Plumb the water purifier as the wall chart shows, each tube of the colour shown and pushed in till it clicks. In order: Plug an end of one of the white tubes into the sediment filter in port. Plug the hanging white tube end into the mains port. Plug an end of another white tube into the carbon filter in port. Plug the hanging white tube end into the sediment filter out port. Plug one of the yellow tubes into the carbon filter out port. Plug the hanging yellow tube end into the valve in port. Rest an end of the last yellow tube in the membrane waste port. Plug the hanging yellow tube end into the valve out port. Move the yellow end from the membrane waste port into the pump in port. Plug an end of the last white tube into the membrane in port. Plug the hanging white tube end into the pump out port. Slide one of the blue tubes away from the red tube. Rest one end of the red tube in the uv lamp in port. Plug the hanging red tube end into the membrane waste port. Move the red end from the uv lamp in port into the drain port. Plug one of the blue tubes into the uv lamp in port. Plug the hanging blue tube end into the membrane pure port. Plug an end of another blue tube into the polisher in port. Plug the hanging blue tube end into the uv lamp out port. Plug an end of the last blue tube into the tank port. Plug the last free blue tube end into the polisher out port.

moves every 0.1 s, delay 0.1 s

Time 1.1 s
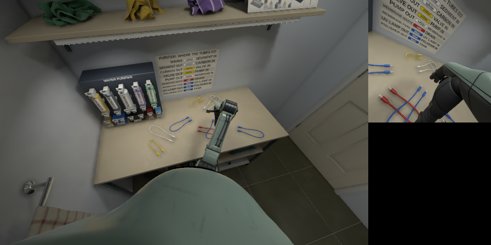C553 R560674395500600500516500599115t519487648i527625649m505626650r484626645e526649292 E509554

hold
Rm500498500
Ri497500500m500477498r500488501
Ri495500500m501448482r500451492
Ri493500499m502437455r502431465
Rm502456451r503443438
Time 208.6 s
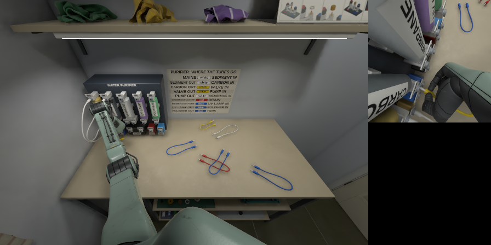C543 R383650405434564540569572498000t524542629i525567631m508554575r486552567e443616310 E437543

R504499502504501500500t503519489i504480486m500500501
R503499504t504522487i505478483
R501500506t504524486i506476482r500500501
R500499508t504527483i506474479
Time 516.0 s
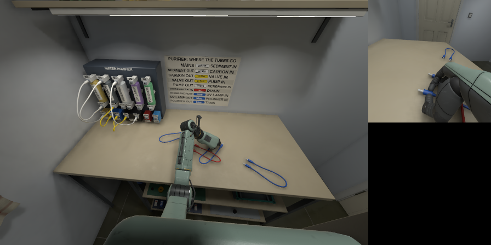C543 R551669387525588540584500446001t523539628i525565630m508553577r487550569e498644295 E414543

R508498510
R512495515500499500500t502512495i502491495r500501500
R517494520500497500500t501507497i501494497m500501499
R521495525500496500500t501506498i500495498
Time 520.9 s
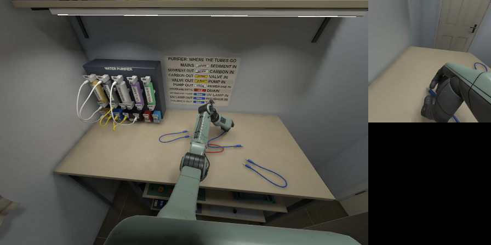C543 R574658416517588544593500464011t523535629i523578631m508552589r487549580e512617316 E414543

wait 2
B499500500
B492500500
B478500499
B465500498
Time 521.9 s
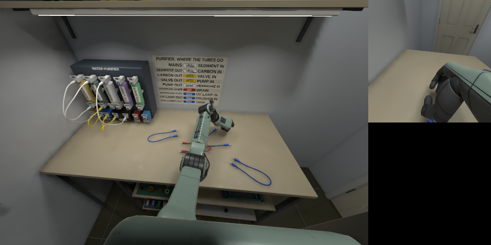C543 R573658416517588544593500464011t523535629i523578631m508552589r487549580e509617316 E414543

B491500499
hold
hold
hold
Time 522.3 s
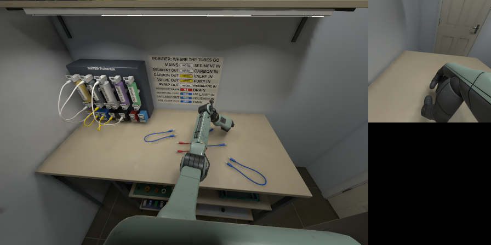C543 R574658416517588544593500464011t523535629i523578631m508552589r487549580e512617316 E414543

hold
R501500500
hold
hold
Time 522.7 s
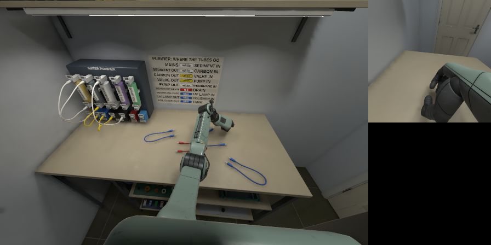C543 R574658416517588544593500464011t523535629i523578631m508552589r487549580e512617316 E414543

hold
R500500499500499500500
R495500498500495500500
R489500495499490501500
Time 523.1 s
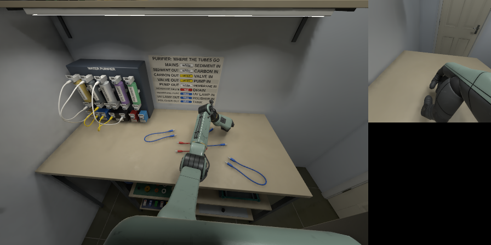C543 R573658416516588544594500466011t523535629i523578631m508552589r487549580e512618315 E414543

R484501491499485501500
R481500489499481501500
R478500488499478501500
R474499485499476501500
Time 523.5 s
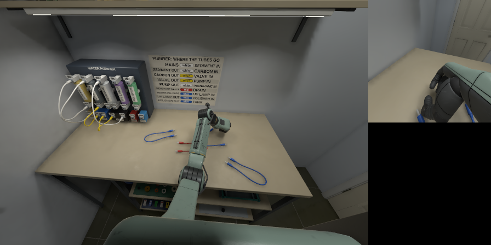C543 R565658412504589545599501490011t523535629i523578631m508552589r487549580e510629307 E414543

R471500481499473501500
R468499478500470501500
R466499475500469501500
R464499473500468501500
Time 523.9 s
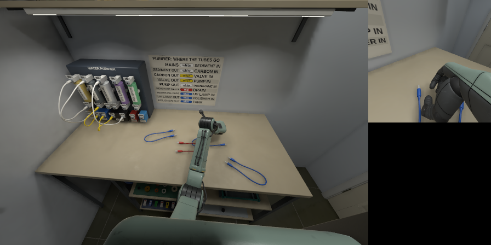C543 R551657403485590542595501532011t523535629i523578631m508552589r487549580e509643294 E414543

R464499472500467502500
R463498471500467502500
R463498471500467502500
R462499470501467502500
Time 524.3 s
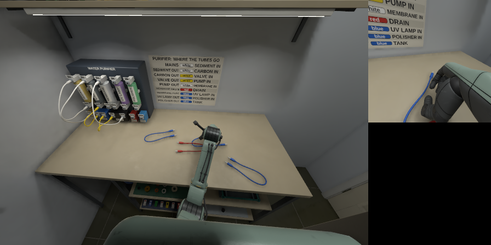C543 R531656389465589527564501577011t523535629i523578631m508552589r487549580e509652279 E414543

R462499469501467502500
R463499469500468502500
R465499470500469502500
R472499477500475502500
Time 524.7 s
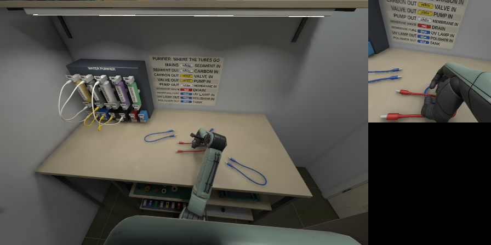C543 R517656376456589512526500597011t523535629i523578631m508552589r487549580e509655274 E414543

R481499484500483502500
R490500492500491501500
hold
R500500500499500501500
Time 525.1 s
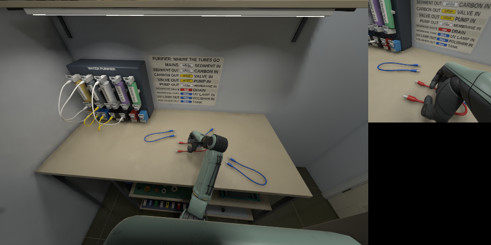C543 R509656370454589503504499600011t523535629i523578631m508552589r487549580e509655273 E414543

hold
hold
hold
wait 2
R495504499500499500500
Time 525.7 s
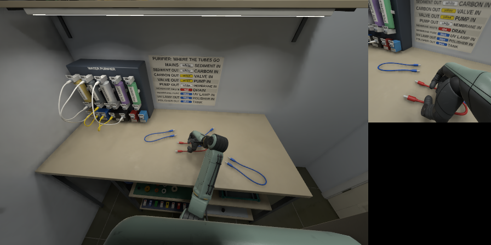C543 R509655370453588502505500600011t523535629i523578631m508552589r487549580e509655273 E414543

R489508499500497500500
R482513498500495500500
R478516497500494500500
R477518497500494500500
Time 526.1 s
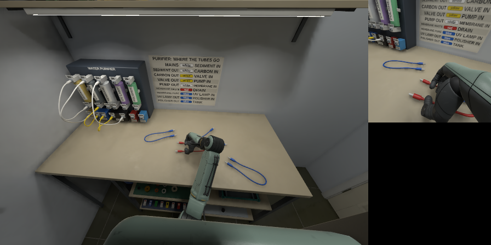C543 R503660369453588500499500600011t523535629i523578631m508552589r487549580e507656272 E414543

R479518498500495500500
R487516499500497500500
R494514499
R498510499
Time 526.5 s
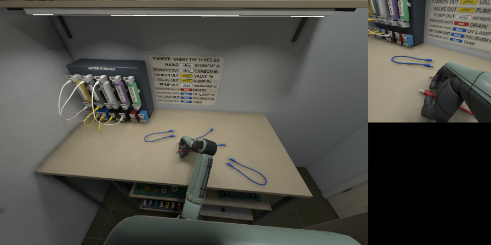C543 R496668368453588496493500600011t523535629i523578631m508552589r487549580e503658269 E414543

R500505500
R501502500
R500502500t499500500
hold
R500502500500499500500
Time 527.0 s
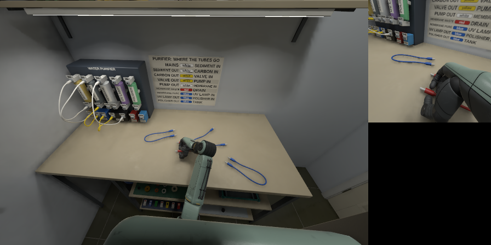C543 R496669368453588497493500600011t523535629i523577630m508552589r487549580e503659268 E414543

hold
R500502500500500500500
hold
Rt499503500i500497500
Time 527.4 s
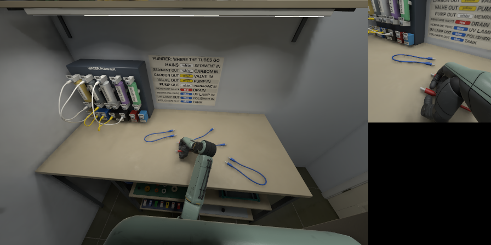C543 R496669368453588496492500600011t523535628i523577630m508552589r487549580e503658268 E414543

Rt499505500i500495500
hold
Ri500495500
Ri500495500
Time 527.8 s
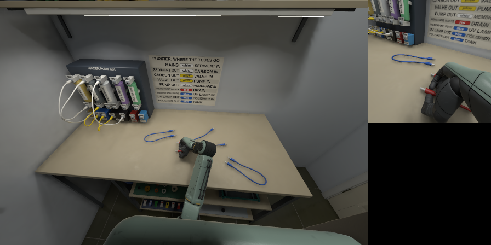C543 R496669368453588496492500600004t523539628i524572630m508552589r487549580e503658268 E414543

Ri500495500
Rt499502500i500495500
Rt499500500i500498499
Rt500506497i501495496m500500497r500500497
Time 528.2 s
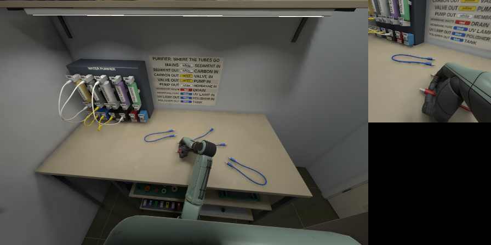C543 R496669368453588497492500600002t523539628i524569631m508552589r487549580e503658268 E414543

Rt501510495i502490494m500500496r500500496
Rt501512495i502490494m500500496
Rt501512495i502489495m500500496r500500497
Rm500500496r500500497
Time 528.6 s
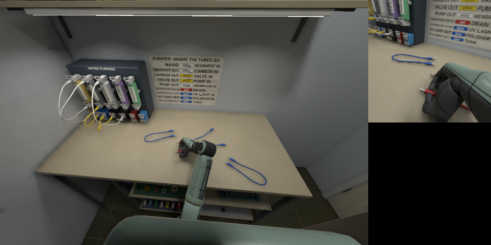C543 R496669368453588496492500600000t523541627i525567629m508552585r487549576e503659268 E414543

Rm500500496r500500497
Rt501512495m500500496r500501497
Rm500500496r500501497
hold
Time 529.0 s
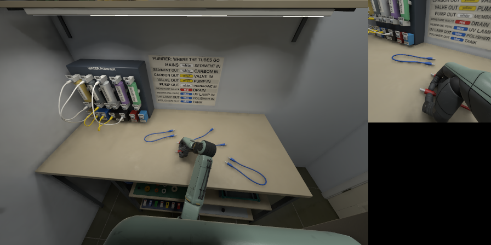C543 R496669368453588496492500600000t523541627i525567630m508553580r487549572e503659268 E414543

Rm500501497r500501497
hold
hold
R502498500r500501499
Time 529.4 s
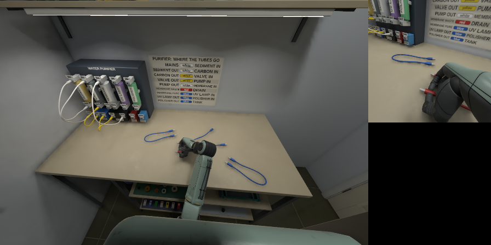C543 R496669368453588496492500600000t523541627i525567630m508554576r487550569e503659268 E414543

R504495499
R510490499t501510496i502491495
R517487499t501506498i501494498m500501499r500501499
R524486500t501505498i501496498
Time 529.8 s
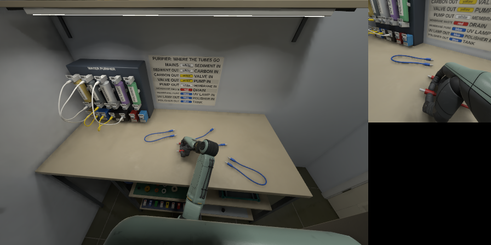C543 R499666368453588496492500600000t522541628i525567630m508554576r487551568e504658268 E414543

R528488499t501505498
R530489499500501500500
R530489498500502500500
R530485498500504500500
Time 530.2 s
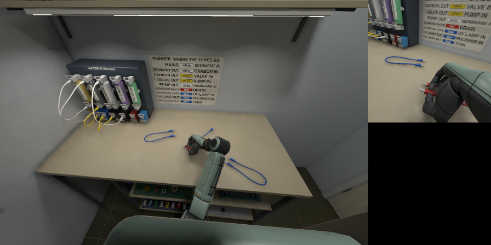C543 R513661367453588497494500600002t522541628i525568631m508555575r487552567e511655273 E414543

R530483498500506500500
R530483498500506500500
R528484498499506500500
R520488499499505499500
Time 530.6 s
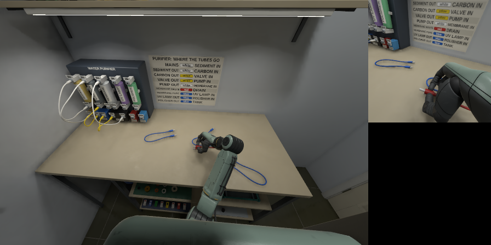C543 R526653366452588501503500600002t523541628i525568631m508555575r487552567e518652275 E414543

R513492499500503499500
R506496499
R502498500500501500500
hold
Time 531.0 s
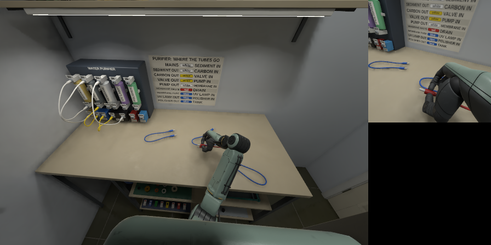C543 R530651366453588503506500600002t523541628i525568631m508555575r487552567e519651275 E414543

hold
hold
hold
hold
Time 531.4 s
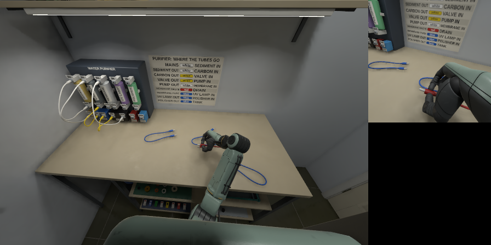C543 R530651366453588503506500600002t523541628i525568631m508555575r487552567e519651275 E414543

hold
hold
hold
R500495500t502509497i501492496m500499501r500499501
R500488500t502512495i502488494
